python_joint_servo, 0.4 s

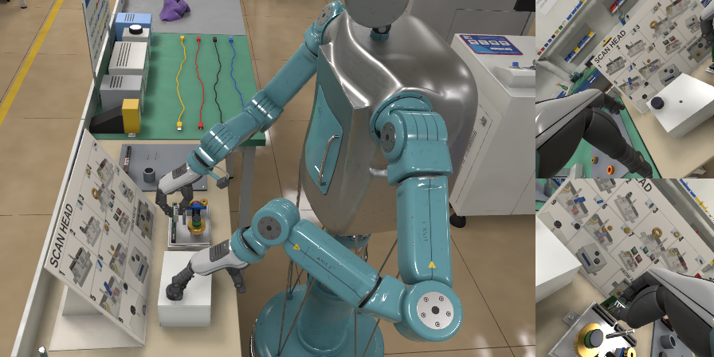R joints 36 4 -56 96 -2 -90 56, 471 4 899, 0 0 -100, 100 -1 0, 6, tips 16 37 124, 21 58 125, 4 58 125. L joints 9 59 -10 131 40 -76 37, 414 317 987, 1 0 -100, -100 6 -1, 96, tips 15 12 123, 21 -106 124, 4 -107 125. Torso joints 373. Base. Camera 479 917 1775, -19 -74 -64, -98 17 9
right.servo_j([0.637, 0.078, -0.969, 1.678, -0.034, -1.567, 0.977])
right.gripper.move(0.006)
right.move_thumb(0.016, 0.037, 0.124)
right.move_index(0.021, 0.058, 0.125)
right.move_middle(0.004, 0.058, 0.125)
left.servo_j([0.153, 1.027, -0.173, 2.290, 0.703, -1.335, 0.647])
left.gripper.move(0.096)
left.move_thumb(0.015, 0.012, 0.123)
left.move_index(0.021, -0.106, 0.124)
left.move_middle(0.004, -0.107, 0.125)
torso.move(0.373)
base.move(0.000, 0.000, 0.000)

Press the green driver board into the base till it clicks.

right.servo_j([0.634, 0.075, -0.968, 1.670, -0.042, -1.567, 0.986])
right.gripper.move(0.000)
right.move_thumb(0.023, 0.087, 0.088)
right.move_index(0.019, 0.024, 0.104)
right.move_middle(0.005, 0.037, 0.113)
